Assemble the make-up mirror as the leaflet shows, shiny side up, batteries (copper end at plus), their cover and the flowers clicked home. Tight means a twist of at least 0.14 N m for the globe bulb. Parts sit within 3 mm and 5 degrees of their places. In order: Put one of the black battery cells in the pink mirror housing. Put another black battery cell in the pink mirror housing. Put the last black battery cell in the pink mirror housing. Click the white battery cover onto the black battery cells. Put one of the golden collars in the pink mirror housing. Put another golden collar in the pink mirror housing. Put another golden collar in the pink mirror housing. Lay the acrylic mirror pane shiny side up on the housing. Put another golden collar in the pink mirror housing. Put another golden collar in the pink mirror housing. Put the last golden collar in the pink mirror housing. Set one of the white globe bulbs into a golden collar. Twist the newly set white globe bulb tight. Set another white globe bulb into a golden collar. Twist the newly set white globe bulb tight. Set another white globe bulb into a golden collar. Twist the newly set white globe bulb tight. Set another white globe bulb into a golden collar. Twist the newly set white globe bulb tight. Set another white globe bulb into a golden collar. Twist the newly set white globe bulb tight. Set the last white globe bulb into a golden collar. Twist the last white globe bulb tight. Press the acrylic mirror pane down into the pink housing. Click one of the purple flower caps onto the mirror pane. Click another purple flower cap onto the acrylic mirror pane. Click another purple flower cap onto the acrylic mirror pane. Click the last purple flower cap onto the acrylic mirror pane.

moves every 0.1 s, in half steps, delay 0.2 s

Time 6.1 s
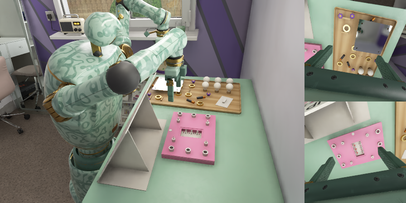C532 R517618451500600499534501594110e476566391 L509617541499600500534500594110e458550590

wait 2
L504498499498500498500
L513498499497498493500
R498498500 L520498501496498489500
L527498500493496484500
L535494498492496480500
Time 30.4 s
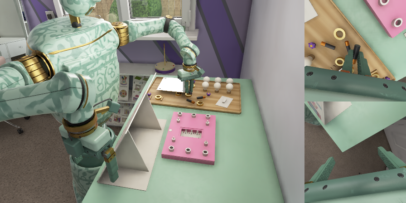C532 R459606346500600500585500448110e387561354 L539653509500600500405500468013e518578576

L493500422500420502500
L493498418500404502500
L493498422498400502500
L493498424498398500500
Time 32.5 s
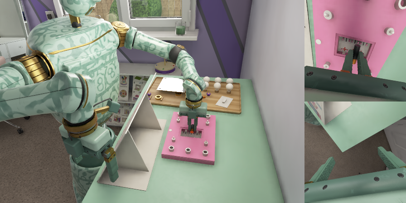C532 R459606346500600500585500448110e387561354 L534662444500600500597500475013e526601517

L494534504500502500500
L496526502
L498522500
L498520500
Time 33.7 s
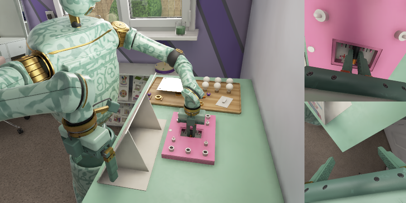C532 R458606346500600500585500448110e387561354 L532671445500600500596500473013e524606516

L498498500
L498498500500500500510
L498498500500500500503
L500498500
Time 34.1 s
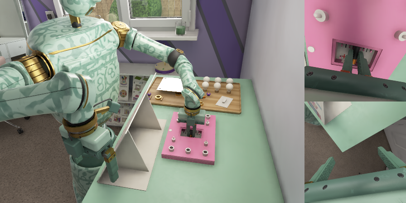C532 R459606346500600500585500448110e387561354 L532671445500600500596500473018e524606517

hold
L500496500
L498476500
L500454502
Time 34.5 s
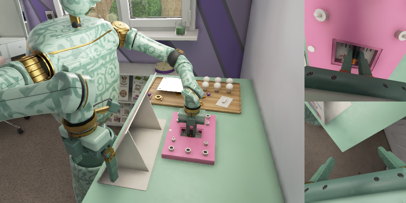C532 R459606346500600500585500448110e387561354 L532671445500600500596500473016e524606516

L504438512500504500500
L506432528500510500500
L517442556500522500500
L525458580500534500514
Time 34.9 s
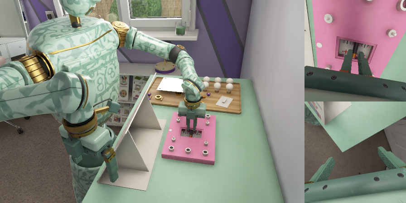C532 R459606346500600500585500448110e387561354 L533661446500600500596500471016e526602518

L531476598500542500500
L533488604500546500500
L533496604500548500500
L533498604500548498500
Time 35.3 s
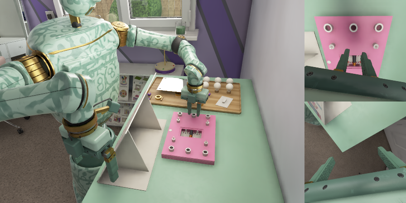C532 R459606346500600500585500448110e387561354 L538654463500600500586500448030e530594533

L533500604502548498500
L535500604502548500500
L535500604500550500500
L533500604500548498500
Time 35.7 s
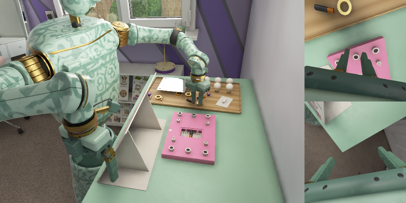C532 R459606346500600500585500448110e387561354 L545654482500600500566500425030e528590553

L533500604500548498500
L533504604502546498500
L533514600502538498500
L529526590500528500500
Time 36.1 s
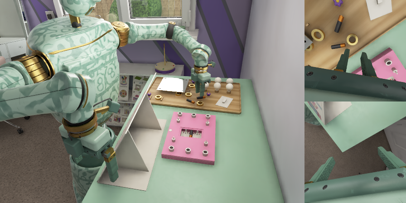C532 R459606346500600500585500448110e387561354 L552654504500600499535500406030e521585569

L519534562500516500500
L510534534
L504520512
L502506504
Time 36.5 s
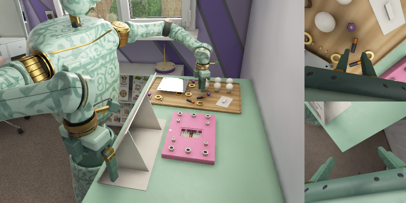C532 R459606346500600500585500448110e387561354 L558660523500600500514500401030e516584578

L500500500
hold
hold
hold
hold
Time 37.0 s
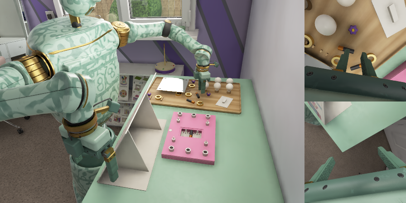C532 R459606346500600500585500448110e387561354 L559662524500600500514500401030e516585579

hold
L500498500
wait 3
L496498504500528500500e500490502
L492498508500558498500
L490500512500582498500
L490502512502598498500
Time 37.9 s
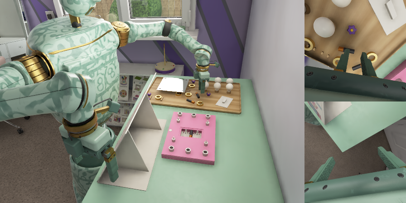C532 R459606346500600500585500448110e387561354 L559662524500600500507500400030e516584579

L492500512502606498500
L492498512500610498500
L490500512500608500500
L490500510502604498500
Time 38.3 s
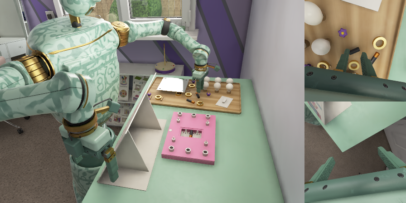C532 R459606346500600500585500448110e387561354 L557662527500600500435500424030e514583581

L492500510502588498500
L492500512500564500500
L494500508500534500500
L498500502500512500500
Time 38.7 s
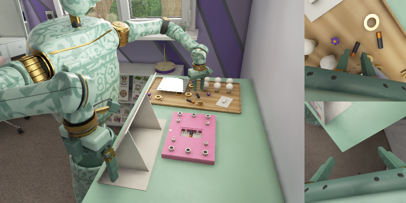C532 R459606346500600500585500448110e387561354 L555662529500600500402500482030e513582583

hold
L500498500
L498500500
L500514500
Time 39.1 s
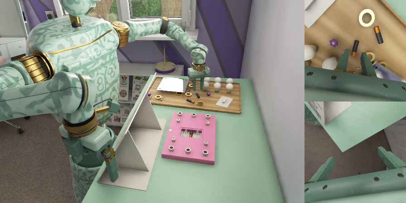C532 R459606346500600500585500448110e387561354 L555662529500600500400500492030e512582583

L500530500500502500500
L500538500
L500538500
L500530500
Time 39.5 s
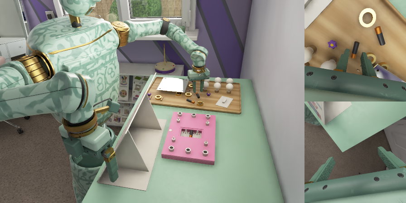C532 R459606346500600500585500448110e387561354 L555666529500600500400500493030e513582582

L500522500
L500510502
hold
hold
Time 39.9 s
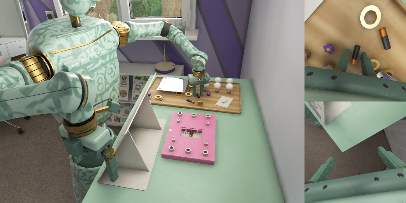C532 R459606346500600500585500448110e387561354 L555672529500600500400500493030e514585581

L498500500500500500470
hold
hold
hold
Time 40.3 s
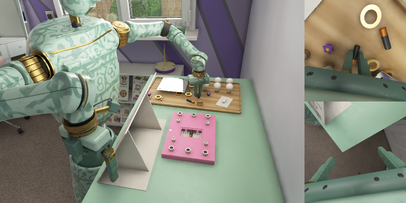C532 R459606346500600500585500448110e387561354 L555672529500600500400500493013e514585581

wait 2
L498474500
L498448496500496500500
L492426480500480500500
L483420458500460500500e506478496
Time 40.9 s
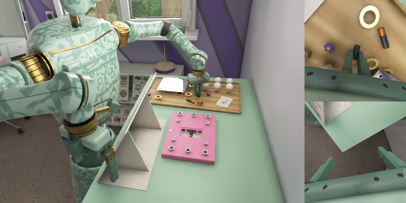C532 R459606346500600500585500448110e387561354 L554669529500600500400500493013e514584581

L475434432500432502500
L469458410498408502500
L465480398500394502500
L465492394500388502500
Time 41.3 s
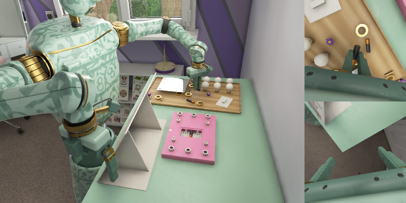C532 R459606346500600500585500448110e387561354 L551655519500600500410500457013e514580581

L463498394498388502500
L463500394498388502500
L463500396498388502500
L465498396500390502500e527526412
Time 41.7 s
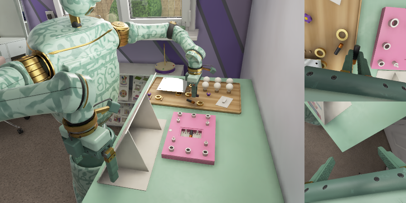C532 R459606346500600500585500448110e387561354 L543653497500600500468500405013e523585568

L463498396500390502500
L465498394500388502500
L465504396500388502500
L465508396500392502500
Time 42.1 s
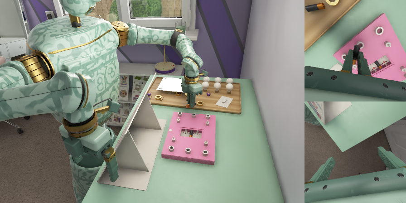C532 R459606346500600500585500448110e387561354 L536653474500600501546501411013e528591549

L465518400500410500500
L467532410498434500500
L477540438498464500500e485528442
L490540468e492512470
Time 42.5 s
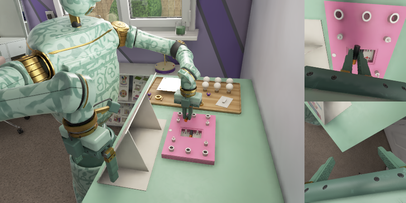C532 R459606346500600500585500448110e387561354 L528656453499600501593501463013e528599528

L498526490e498504490
hold
hold
hold
